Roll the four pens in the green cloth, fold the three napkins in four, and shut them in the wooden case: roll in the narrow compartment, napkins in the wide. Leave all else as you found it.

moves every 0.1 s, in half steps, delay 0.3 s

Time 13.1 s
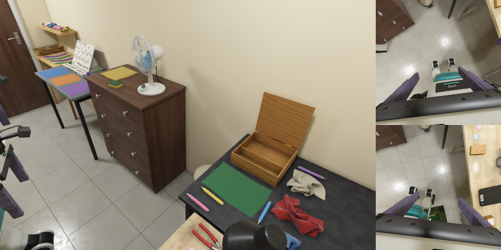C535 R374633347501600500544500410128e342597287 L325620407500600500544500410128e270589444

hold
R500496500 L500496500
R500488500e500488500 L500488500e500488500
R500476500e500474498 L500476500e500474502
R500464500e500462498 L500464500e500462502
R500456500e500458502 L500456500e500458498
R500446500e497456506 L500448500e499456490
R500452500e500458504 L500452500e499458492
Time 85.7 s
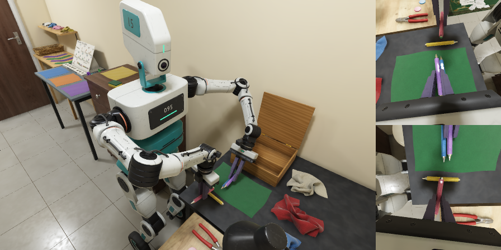C535 R516707401500600500561500420015e468609352 L554712429465586462427500568015e573628525

hold
hold
hold
L500500500500500500510
hold
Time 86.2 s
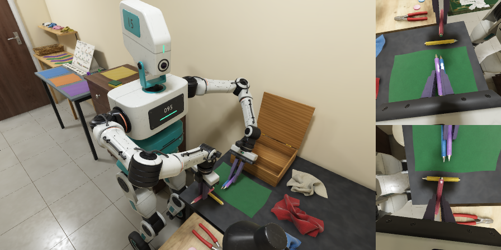C535 R516707401500600500561500420015e468610352 L554714429465586462427500568015e573628524

L500500500500500500507
hold
hold
hold
hold
hold
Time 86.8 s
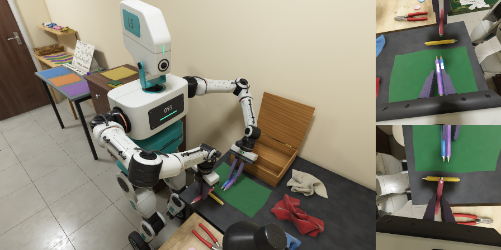C535 R516707401500600500561500420015e468609352 L554714429465586462427500568022e573628524

L502486502502500498503
L504470504504500496508
L504460504504500496500
L506456505507500495510
L510456505511494493500
L514456502517486490513
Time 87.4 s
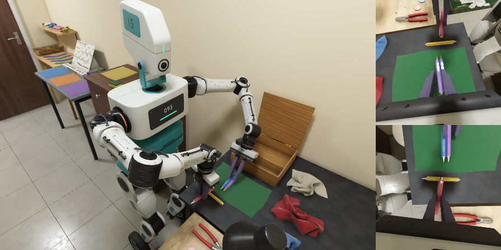C535 R516707401500600500561500420015e468609352 L554710429467587464427500568022e573626524

L518456498521480488500
L525456493524478486505
L529460489524478486500
L532464485521480488500
L532468483519482490500
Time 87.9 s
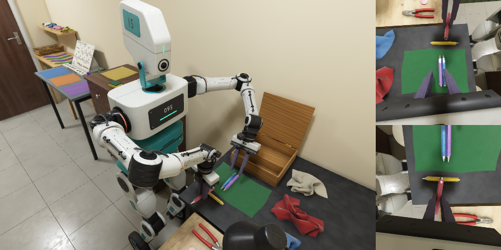C535 R516707401500600500561500420015e468609352 L558698430478594474419498559037e574620522

L530474483519484490503
L528480483515486490500
L524486485513488493500e500480460
L513492493506494497500
L504498498502498498500
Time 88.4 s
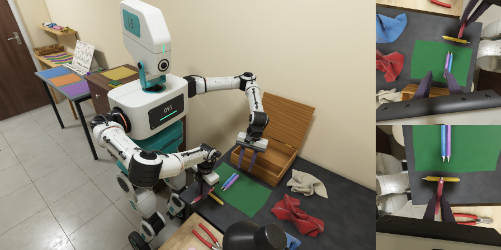C535 R516707401500600500561500420015e468609352 L567689426491599490410497543040e576613509

hold
hold
B500500501
B500500510
B500500527
B500500544
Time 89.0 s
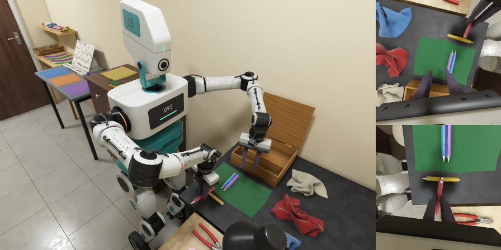C535 R516707401500600500561500420015e468609352 L569687424494600494408497539040e576611503

R502500502 L502500502 B500500556
B500500561
L500500502 B500500560
B500500551
B500500537
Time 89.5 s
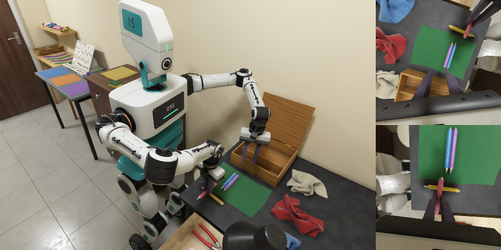C535 R523707410500600500570500428015e482609355 L573687439495600493404497528040e571611518

L500500498 B500500518
L500500496
R498500498
hold
hold
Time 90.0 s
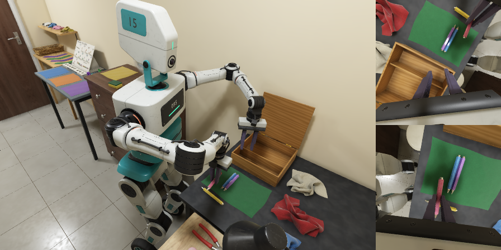C535 R531707423500600500580500441015e500609362 L576687460496600492401497511040e561611538

R519502514500502500500
R537504526500506500500
R549506534500508500500
R552508536500508498500
R549512534500510498500
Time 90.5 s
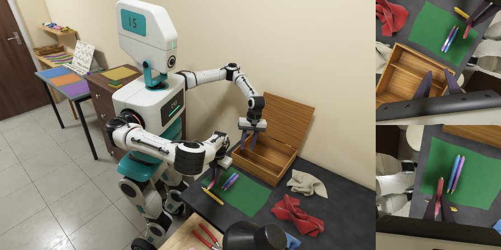C535 R532707423500600500580500440015e500610363 L576687459496600492401497512040e561611537

R541514529500510498500
R528514519500508498500
R519516512
R511518507
R506516505500500500500e505504511
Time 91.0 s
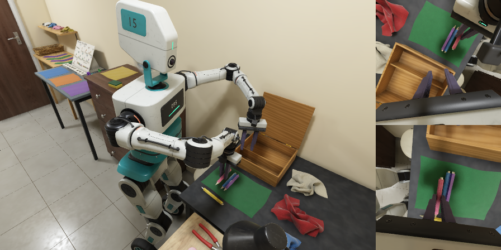C535 R545710432500600500575500433015e506615374 L576687459496600492401497512040e561611537

R504514502
R502512500
hold
hold
R500500500
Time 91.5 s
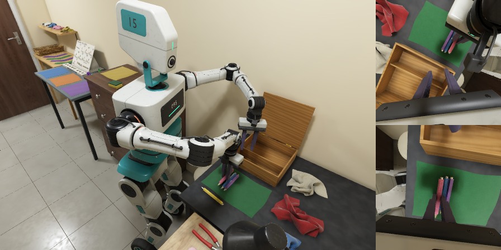C535 R548714434500600500573500432015e508618378 L576687459496600492401497512040e561611537

hold
R500500500500500500510
hold
R500500500500500500507
hold
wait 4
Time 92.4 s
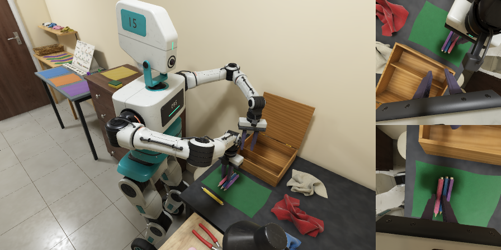C535 R548715434500600500573500432025e508618378 L576687459496600492401497512040e561611537

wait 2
R500490500
R500478500500500500503
R498472500
R498474498500500500504
R498482498500506500500
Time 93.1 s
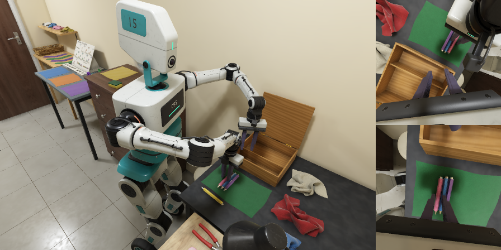C535 R548714434500600500573500432022e508618378 L576687459496600492401497512040e561611537

R498490498500512500500
R496496496500518500500
R495498493500524500500
R493500491500528502500
R493500491500530502503e497492494
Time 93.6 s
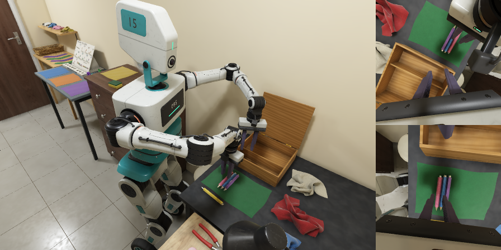C535 R547709434500600500569500428026e507615376 L576687459496600492401497512040e561611537

R491500489500532500500e497488494
R489498487500532500500
R486498484500532500500
R486498482500534500500
R482500482500534500500
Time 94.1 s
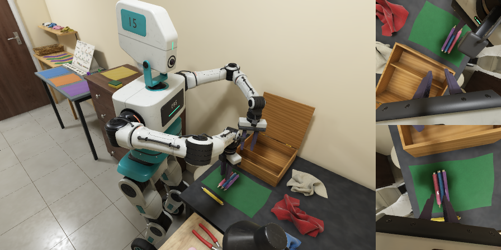C535 R545709431500600500546500411029e506613374 L576688459496600492401497512040e561611537

R482500480500536500500
R482500478500536500500
R481500476500536500503
R481500476500536502500
R481500476500536502500e488488483
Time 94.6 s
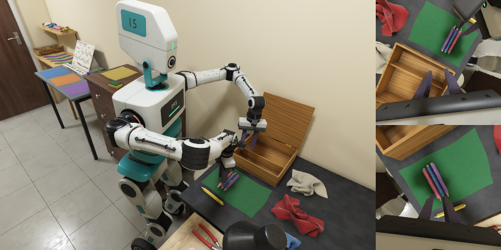C535 R541708426500600500515500401029e504611369 L576687459496600492401497512040e561611537

R481500476498536500500
R479500476498538500500
R478500478500538500500
R482498478500536500500
R482500478500534500500
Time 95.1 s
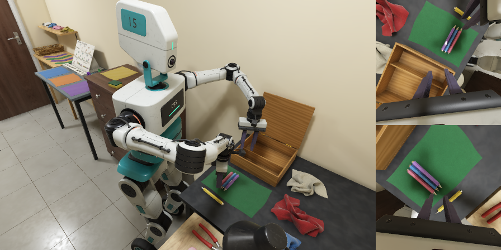C535 R536708419500600500481500402032e500609363 L576687459496600492401497512040e561611537

R482500480500534502500
R484502480500534502500
R486506482500532500500
R486518482500530500500
R486530484500528500500e495508493
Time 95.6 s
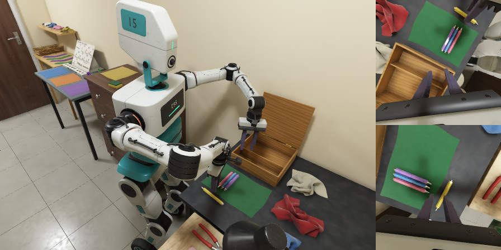C535 R531708413500600500449500414032e495608357 L576687459496600492401497512040e561611537

R491530489500522500500
R496524496500514500500
R498520498
R498518500
R500514500
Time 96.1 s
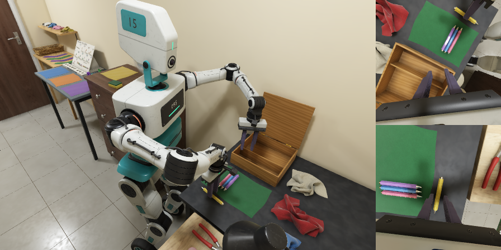C535 R528714409500600500429500430032e493610354 L576687459496600492401497512040e561611537

R502512500
R500510500
R500508500
hold
hold
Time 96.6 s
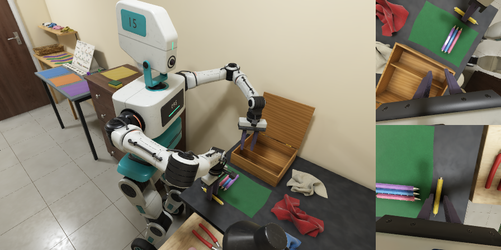C535 R528718409500600500428500430032e493613354 L576687459496600492401497512040e561611537

R500500500
hold
R500500500500500500495
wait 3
R500500500500500500492
hold
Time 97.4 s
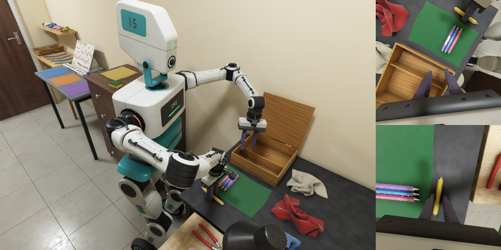C535 R528719409500600500428500430027e494613354 L576687459496600492401497512040e561611537

R500500500500500500492
hold
hold
hold
R500490502500498500495
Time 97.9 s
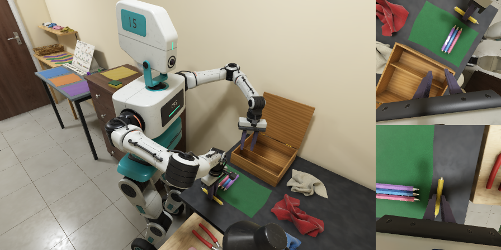C535 R528719409500600500428500430015e494613354 L576687459496600492401497512040e561611537

R500478502500496500500
R500472504500494500500
R500474504500492500500
R500482504500488500500
R499490506500484500500
R501496508500478500500
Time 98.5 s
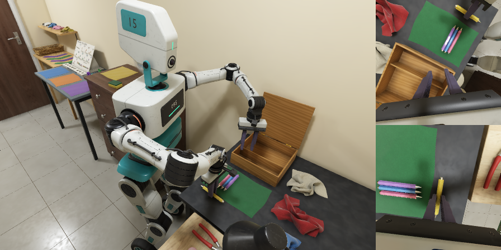C535 R528715410500600500431500428015e493611354 L576687459496600492401497512040e561611537

R501496510500474500500
R501496510500472500500e509492511
R503496510500470500500
R505498511500468500500
R504498515500466500500
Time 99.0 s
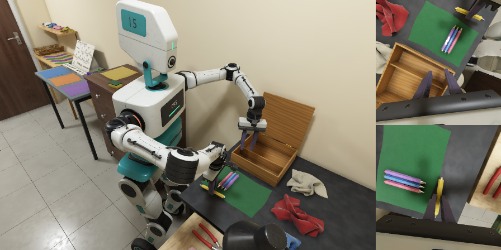C535 R528712412500600500446500416015e493610354 L576687459496600492401497512040e561611537

R506496515500466500500
R506496517500466500500
R506498517500464500500
R508498519500464500500
R510498521500464500500e516498522
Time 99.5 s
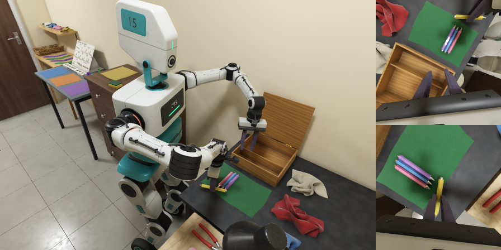C535 R529711416500600500474500403015e496609357 L576687459496600492401497512040e561611537

R510498523500462500500
R512498521500462500500
R514498524500462500500
R514500524500462500500
R513500526500462500500
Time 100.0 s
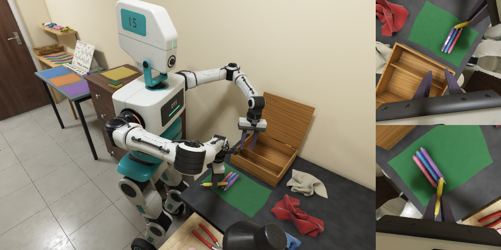C535 R531711421500600500510500400015e499609362 L576687459496600492401497512040e561611537

R513498526502464500500
R513498526502464500500e514500524
R513500526500464500500
R515500526500466498500
R513500526500468498500
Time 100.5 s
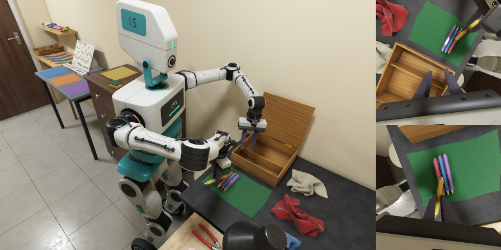C535 R535711428500600500544500410015e503611367 L576687459496600492401497512040e561611537

R515502526500472500500
R519506532500480500500
R522512535500486500500
R517514528500490498500
R512514517500494498500
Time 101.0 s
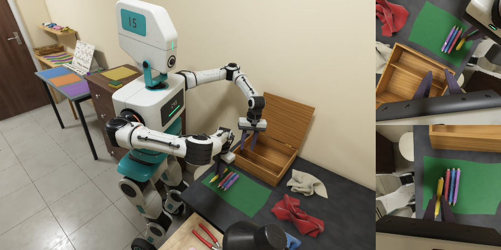C535 R539711435500600500568500427015e506613374 L576687459496600492401497512040e561611537

R507514507
R506516503502498500500
R502514500
R502512498500500500500
R502512498
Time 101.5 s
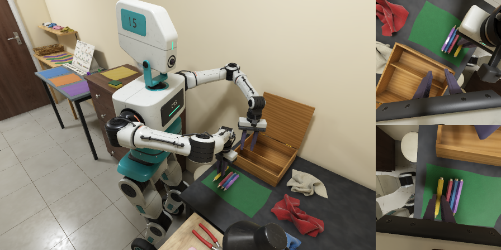C535 R542715441500600500573500432015e509617381 L576687459496600492401497512040e561611537

R500512500
hold
hold
hold
R504500496e503494506
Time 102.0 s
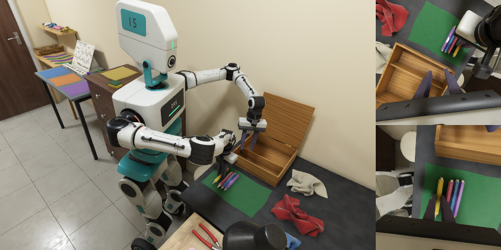C535 R543718441500600500573500432015e509619381 L576687459496600492401497512040e561611537

R509500493
R511500489
R513498487
R513500487
R513500487
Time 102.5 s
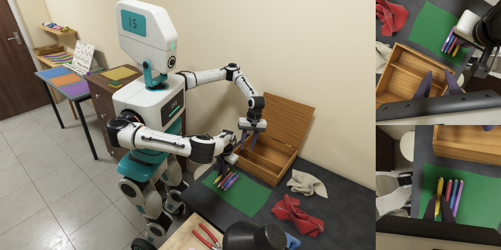C535 R544718440500600500573500432015e509618381 L576687459496600492401497512040e561611537

R511500489
R509500491
R505500494
hold
hold
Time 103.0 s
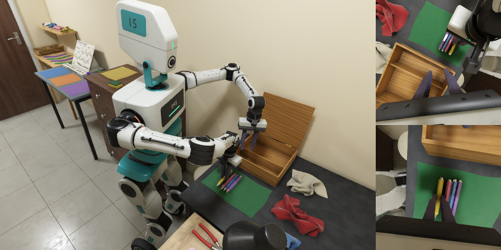C535 R547718437500600500573500432015e509619380 L576687459496600492401497512040e561611537

R498494502
R498486504
R500478500
R507474493
R516478484
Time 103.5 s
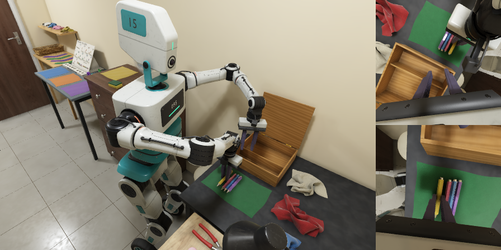C535 R547717436500600500573500432015e509619380 L576687459496600492401497512040e561611537

R523486474
R532494467
R536498464
R527502473e500500498
R513504487
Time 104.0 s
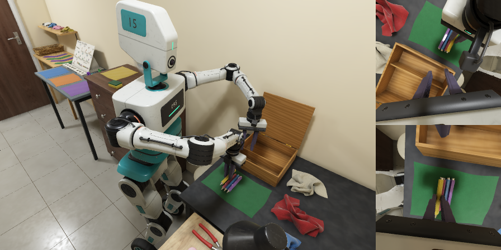C535 R551712432500600500573500432015e508617378 L576687459496600492401497512040e561611537

R504508496
R502512498
R500512500
R500512500
hold
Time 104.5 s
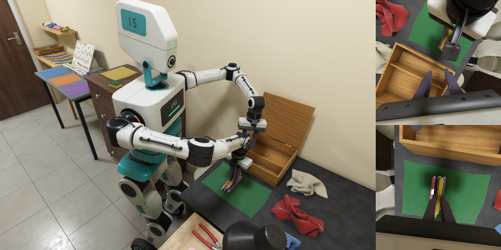C535 R556713427500600500573500432015e508618377 L576687459496600492401497512040e561611537

hold
hold
R500500500500500500510
hold
R500500500500500500504
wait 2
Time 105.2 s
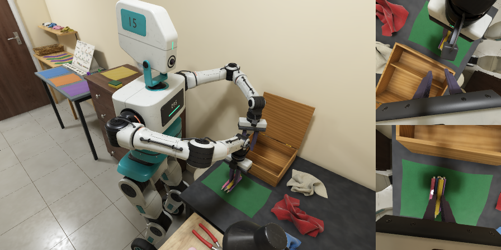C535 R556715427500600500573500432015e508619378 L576687459496600492401497512040e561611537

hold
R500500500500500500504
hold
hold
hold
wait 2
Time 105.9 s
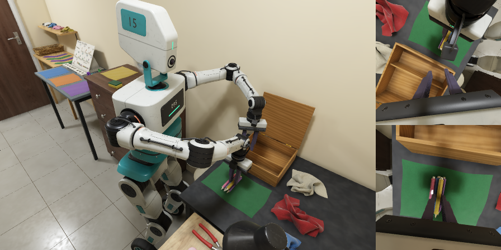C535 R556715427500600500573500432019e508619378 L576687459496600492401497512040e561611537

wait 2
R500488500 L494502501504506498500
R500476498 L486502502507510495500
R498470498500500500503 L480504502509514493500
R496472500 L476506501509516495497
R490478499 L470506501506522497500
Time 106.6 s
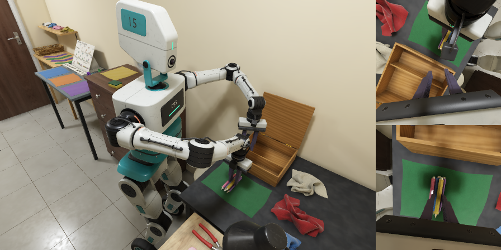C535 R556714427500600500573500432023e508619378 L576688459496600494401497513040e561611536

R480486500 L462508498502528498500
R468490502 L452510497500532500500
R455490505500500500504e492476485 L446510496500534500495
R445492506e490476481 L444512496500536500500e501500492
R437492507 L444516496500536502500
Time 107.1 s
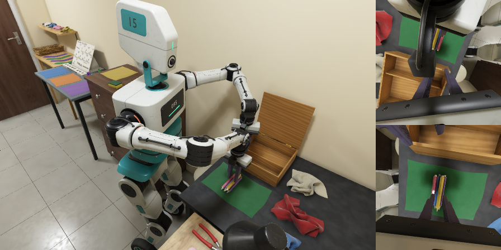C535 R554708427500600500573500432026e507614375 L568689459500600500405500532039e562610534

R436496511500500502500 L452520497500536502500
R438500511 L462528498500532500500
R440508514 L474544501500520500500
R442516516500500502503 L482560502500508500497
R452522515e502500502 L488566501500500500497
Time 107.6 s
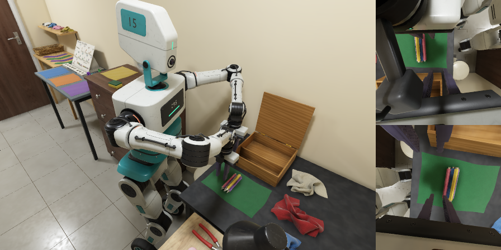C535 R539706429501600500573500432030e504609369 L553693458500600500421500561034e562611532

R467526510 L492564501500498500497
R483524506500500500500 L496552500
R494522501 L500538500500500500500e501512492
R498522500 L500528500
R500520500 L500522500
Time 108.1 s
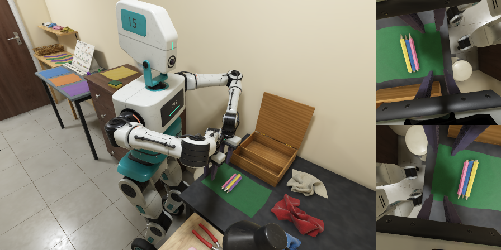C535 R526710432500600500573500432033e503609369 L549708458500600500427500568031e563619529

R500518500 L500518500
R502514500 L500512500
R502508500 L500506500
hold
hold
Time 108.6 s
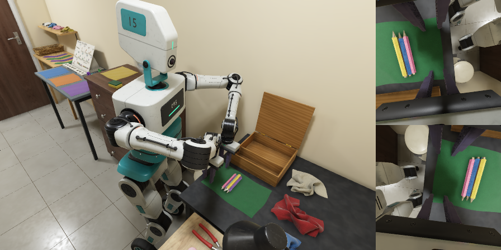C535 R525716433500600500573500432033e504613370 L548716458500600500427500568031e563622527

R498504500 L500504500
R498508500 L500508500
R500510500 L500510500
R502508500 L500508500
R500506500
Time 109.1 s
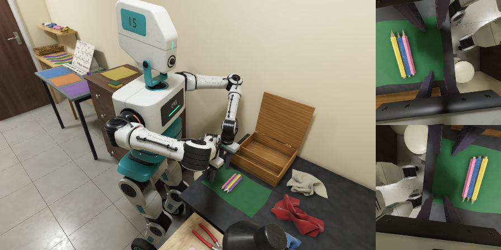C535 R525718432500600500573500432033e504614370 L548718458500600500427500568031e563623527

R500502500 L500502500
hold
R500498500500500500497
hold
R500500500
hold
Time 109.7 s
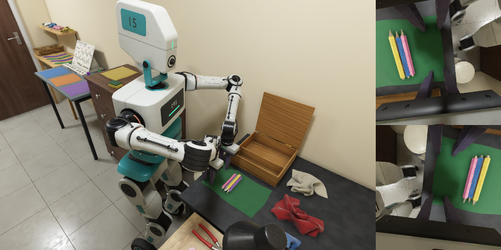C535 R525719433500600500573500432033e505615370 L548719458500600500427500568031e563624527

R500502500 L500502500
R500504500 L500506500
L500506500
R500504500 L500506500
R500504500500500500503
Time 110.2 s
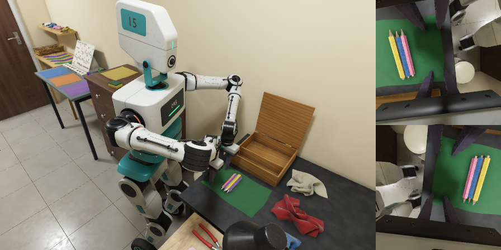C535 R525719433500600500573500432030e505615370 L548719458500600500427500568031e563624527

hold
hold
hold
hold
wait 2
R500504500500500500495 L500506500500500500497
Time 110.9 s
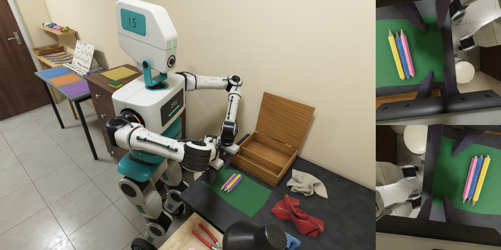C535 R525719433500600500573500432033e505615370 L548720458500600500427500568031e563624526

L500504500
hold
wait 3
R500504498500500500496 L500504500500500500496
L502504500
R502504496500500500497 L502504498500500500496
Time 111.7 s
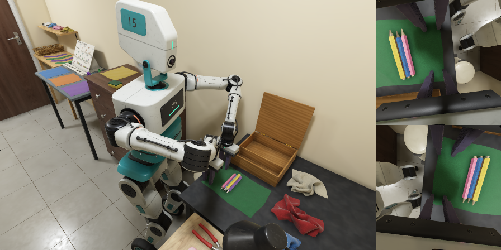C535 R525719433500600500573500432028e505615370 L548720458500600500427500568028e563624526

L504504498
R502504496500500500496 L504504498500500500496
R504504496 L504504498
R504506496498500502497 L504506498500500500497
R503506494 L504506496
